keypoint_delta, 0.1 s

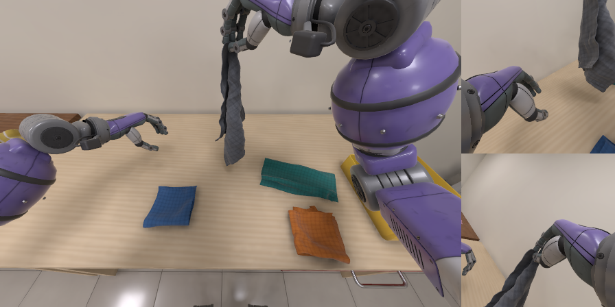R 2 78 356, -46 71 54, -46 -71 54, 0, tips 16 43 122, 21 58 124, 4 57 125, -12 55 122. L -226 329 357, 40 89 21, -29 34 -89, 43, tips 16 -18 124, 21 -76 125, 4 -76 125, -13 -76 122. Base. Head 0 48. Camera 1291, 0 74 67, 100 0 0

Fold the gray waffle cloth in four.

R500500500t500502499i500499499m500500500r500500500 L506501492520492504503498501t500500500i500500500m500501500r500501500
